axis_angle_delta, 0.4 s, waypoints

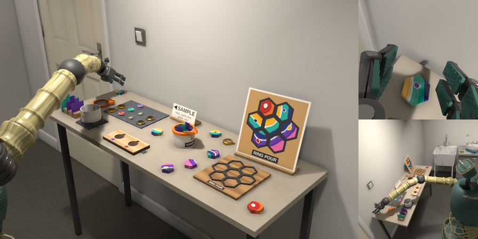R 1124 137 84, 76 5 -65, 7 -100 0, 68. Base. Camera -589 -1414 910, 75 49 -43, 54 -84 -2

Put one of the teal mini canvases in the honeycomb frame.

position: 0.3 -1.1 -2.1
base: 0.0 0.0 0.0
